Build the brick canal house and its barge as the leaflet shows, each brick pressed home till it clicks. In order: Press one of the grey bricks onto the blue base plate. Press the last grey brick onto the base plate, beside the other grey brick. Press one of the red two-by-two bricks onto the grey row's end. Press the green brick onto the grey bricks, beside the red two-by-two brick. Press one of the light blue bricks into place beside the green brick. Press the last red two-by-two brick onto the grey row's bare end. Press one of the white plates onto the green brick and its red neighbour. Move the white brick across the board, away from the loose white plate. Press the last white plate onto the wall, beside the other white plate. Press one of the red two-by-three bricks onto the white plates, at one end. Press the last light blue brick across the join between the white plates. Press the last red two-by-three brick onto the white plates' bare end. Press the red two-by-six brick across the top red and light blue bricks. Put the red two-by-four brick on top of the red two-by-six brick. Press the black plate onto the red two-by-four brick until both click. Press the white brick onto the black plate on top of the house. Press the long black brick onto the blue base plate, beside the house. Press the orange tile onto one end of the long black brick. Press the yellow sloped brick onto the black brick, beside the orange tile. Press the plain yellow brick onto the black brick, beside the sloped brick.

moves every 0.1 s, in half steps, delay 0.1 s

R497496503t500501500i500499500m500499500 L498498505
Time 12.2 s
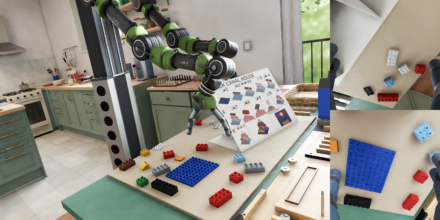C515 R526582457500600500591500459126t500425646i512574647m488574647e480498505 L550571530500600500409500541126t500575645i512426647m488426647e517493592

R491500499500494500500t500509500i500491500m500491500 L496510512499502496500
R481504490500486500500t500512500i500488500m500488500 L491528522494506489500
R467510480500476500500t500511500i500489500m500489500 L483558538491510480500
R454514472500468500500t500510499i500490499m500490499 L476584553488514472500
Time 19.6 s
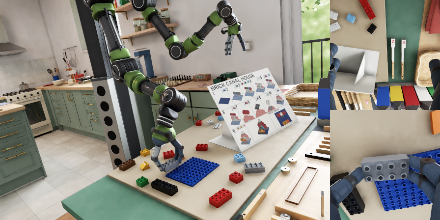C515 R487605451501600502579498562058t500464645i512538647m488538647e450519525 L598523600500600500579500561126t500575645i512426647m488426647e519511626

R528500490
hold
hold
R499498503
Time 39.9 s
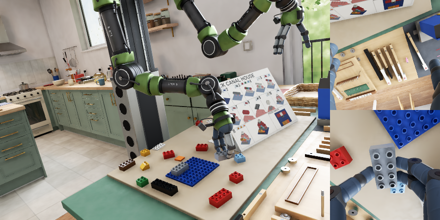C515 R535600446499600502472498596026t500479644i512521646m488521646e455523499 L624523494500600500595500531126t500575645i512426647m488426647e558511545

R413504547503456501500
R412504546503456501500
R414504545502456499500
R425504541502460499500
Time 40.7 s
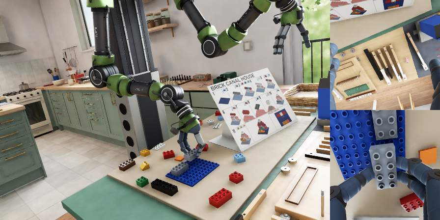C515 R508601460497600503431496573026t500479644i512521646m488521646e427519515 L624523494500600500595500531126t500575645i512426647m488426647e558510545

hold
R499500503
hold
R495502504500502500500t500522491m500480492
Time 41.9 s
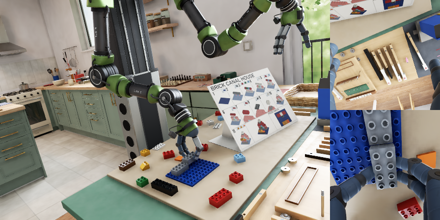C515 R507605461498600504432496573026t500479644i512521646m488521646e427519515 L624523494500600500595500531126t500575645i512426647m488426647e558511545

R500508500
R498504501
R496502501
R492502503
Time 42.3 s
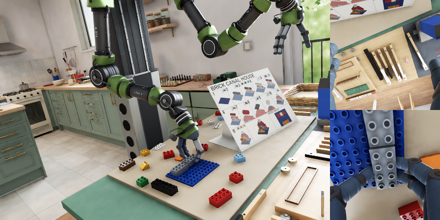C515 R507607461498600504432496573026t500479644i512521646m488521646e428520515 L624523494500600500595500531126t500575645i512426647m488426647e558511545

R492504503
R496512501
R498520501
R498528501
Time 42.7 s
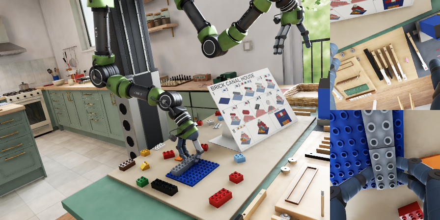C515 R507608461498600504432496573025t500479644i512521646m488521646e428519515 L624523494500600500595500531126t500575645i512426647m488426647e558510545

R496532501
R496530501t500522491m500481493
hold
R495518504
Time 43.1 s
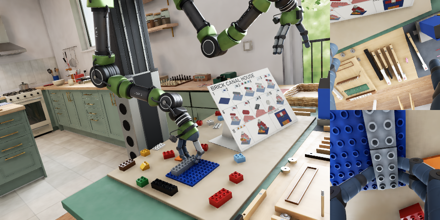C515 R507609460498600503432497573025t500480643i512522646m488523646e429520514 L623523494500600500595500531126t500575645i512426647m488426647e558510545

R495506504
R495504504
hold
hold
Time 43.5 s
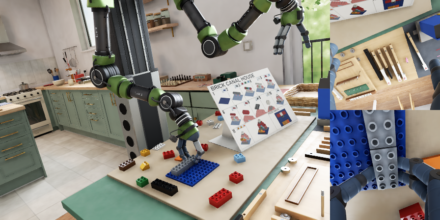C515 R507608460498600503432496573025t500480643i512522646m488523646e428520514 L624524494500600500595500531126t500575645i512426647m488426647e558511545

hold
hold
Rt500516494i500484495m500485496
Rt500506498i500494499m500495499
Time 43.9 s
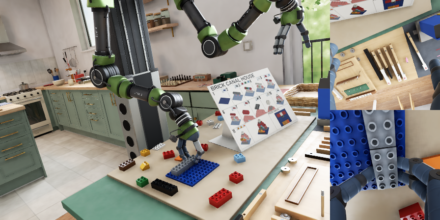C515 R507608461498600503432496573026t500479643i512522646m488523646e428520515 L624523494500600500595500531126t500575645i512426647m488426647e558511545

Rt500499500i500501500m500501500
Rt500498500i500502500m500502500
Rt500497500i500503500m500503500
Ri500503500m500503500
hold
Rt500497501
R496500501i500503501m500502500
R496476501
R496452501t500497501m500501500
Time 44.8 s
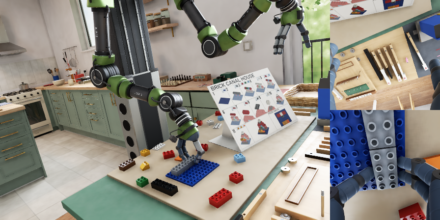C515 R507608461498600503432496573032t500477643i512525646m488527646e428520515 L624523494500600500595500531126t500575645i512426647m488426647e558510545

R499452503t500499500i500501500m500499500
Rt500498501m500500501
Rt500497501i500501500
hold
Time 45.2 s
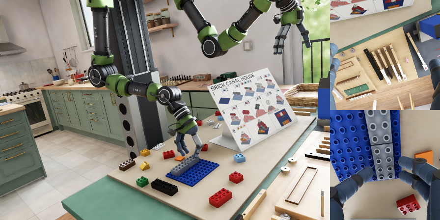C515 R506602461498600504432496573036t500474644i512527647m488527646e426519516 L624523494500600500595500531126t500575645i512426647m488426647e558511545

Rt500498501
hold
R498498501t500499501
Rt500504501i500495500m500494500
hold
Rt500505500i500495500m500494500
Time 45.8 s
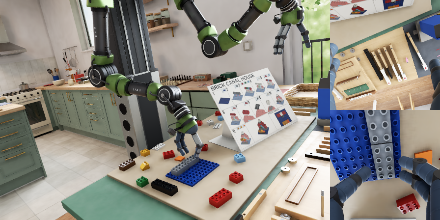C515 R506602461498600504432496573039t500471646i512527647m488527647e426519516 L624523494500600500595500531126t500575645i512426647m488426647e558510545

Rt500506500i500495500m500494500
Rt500506500i500495500m500494500
Rt500506500i500495500m500494500
Rt500506500i500495500m500494500
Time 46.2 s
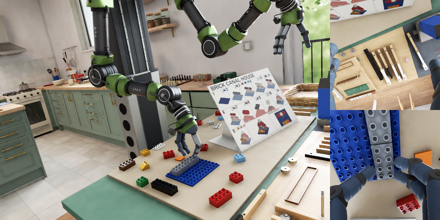C515 R506602461498600504432496573025t500478646i512521647m488519647e426519516 L624523494500600500595500531126t500575645i512426647m488426647e558510545

Rt500506500i500495500m500494500
Rt500506500i500495500m500494500
Rt500506500i500495500m500494500
Rt500506500i500495500m500494500
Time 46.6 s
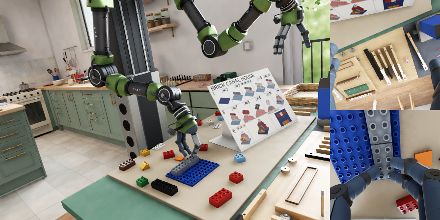C515 R506602461498600504432496573012t500485646i512515647m488513647e426519516 L624523494500600500595500531126t500575645i512426647m488426647e558510545

Rt500506500i500495500m500494500
Rt500506500i500495500m500495500
Ri500495500
Ri500495500
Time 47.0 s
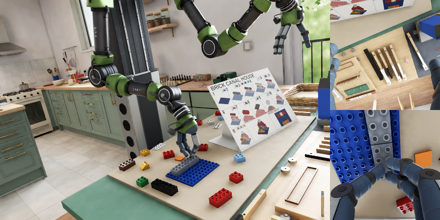C515 R506602461498600504432496573000t500493646i512510647m488506647e426519516 L624523494500600500595500531126t500575645i512426647m488426647e558510545

Rt500504498i500498499m500497498
Rt500507496i500496498m500494497
Rt500511494i500493496m500491495
Rt500512493i500491496m500489495
Rt500506498i500496499m500494498
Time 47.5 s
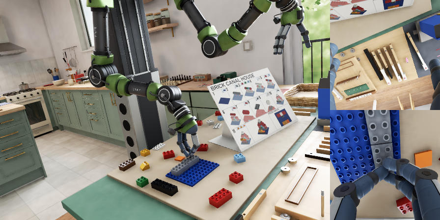C515 R506602461498600504432496573000t500497644i512505645m488504646e426519516 L624523494500600500595500531126t500575645i512426647m488426647e558510545

Rt500501500i500500501m500498499
hold
Rt500501500m500498500
Ri500500499
Rm500498499
Rt500501500m500498499
R501500502t500501499
R501502502
R499508503i500499500
R498514501t500502499m500497499
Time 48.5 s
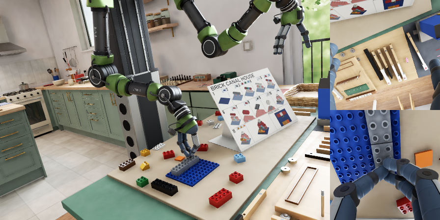C515 R507602461498600504432496573000t500496645i512506646m488504647e426519516 L624523494500600500595500531126t500575645i512426647m488426647e558511545

R498520501
R500524500
R499534503t500505498i500496499m500495498
R499542503t500514493i500490496m500488494
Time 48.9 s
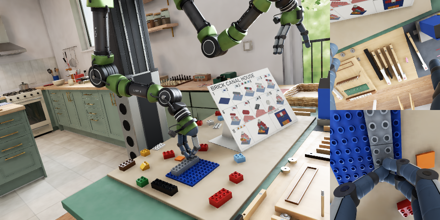C515 R507604461498600503432496573000t500498644i512505645m488503646e427519515 L623523494500600500595500531126t500575645i512426647m488426647e558510545

R495542504t500519488i500484493m500482490
hold
R493528505t500516491i500488495m500484492
R494514502t500512494i500492498m500487495
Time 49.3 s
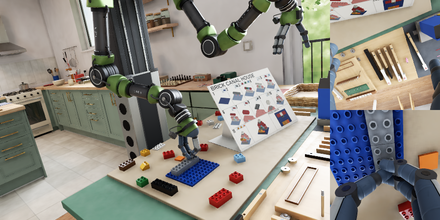C515 R507605461498600503432497573000t500502641i512501642m488500644e428519515 L623523494500600500595500531126t500575645i512426647m488426647e558510545

R494498502t500509496i500495499m500491497
R494482502t500505499i500498501m500494499
R494476502t500502501i500501502m500497500
Rt500501500i500501501m500498499
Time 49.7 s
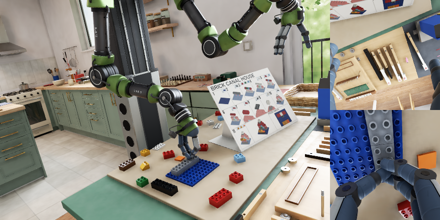C515 R507604461497600504432495573000t500500643i512503644m488502646e427519515 L624524493500600500595500531126t500575645i512426647m488426647e558511545

Rt500498501i500502501m500499500
Rt500496501m500500499
Rt500498500i500500501m500499499
Rt500500499i500499500m500498499
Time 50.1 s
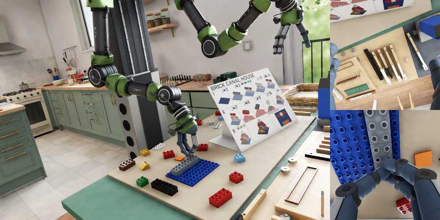C515 R506602461498600504432496573000t500499644i512504645m488503646e426519516 L624523494500600500595500531126t500575645i512426647m488426647e558511545

Rt500504499i500497499m500495498
Rt500505498i500496498m500494497
Rt500499500i500501500m500499499
R499498503t500496501i500503501m500502500
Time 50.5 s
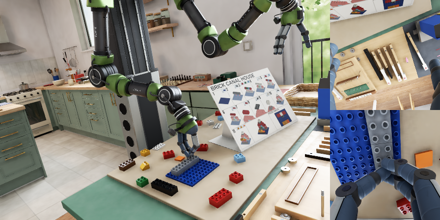C515 R507602461498600504432496573000t500500643i512503645m488502646e426519516 L624523494500600500595500531126t500575645i512426647m488426647e558510545

hold
Rt500498501m500501500
Rt500498500i500502500
Rt500495501i500504501m500503501
Rt500484503i500514502m500514502
Rt500476502i500522502m500524501
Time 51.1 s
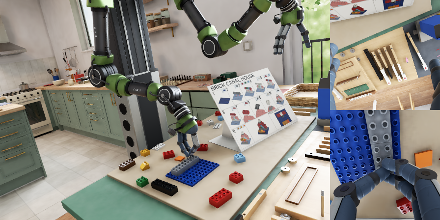C515 R507602461498600504432496573000t500498643i512504645m488503646e426519516 L624523494500600500595500531126t500575645i512426647m488426647e558510545

Rt500474501i500523501m500526500
Rt500481500i500517500
hold
hold
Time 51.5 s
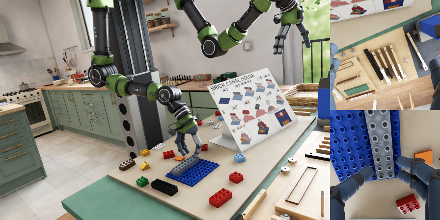C515 R507602461498600504432496573039t500471645i512527647m488528647e426519516 L624523494500600500595500531126t500575645i512426647m488426647e558510545

Rt500499500m500501500
R509498490
R525494470498504501500
R549490445497508499500t500501500i500499500m500499500
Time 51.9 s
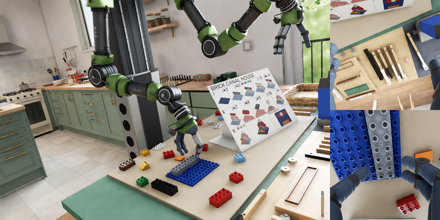C515 R507602460498600504432496573048t500467645i512532647m488532647e427519516 L624523494500600500595500531126t500575645i512426647m488426647e558510545

R570484422497510499500
R585482409497512499500
R589480403497512499500
R588480401497512497500
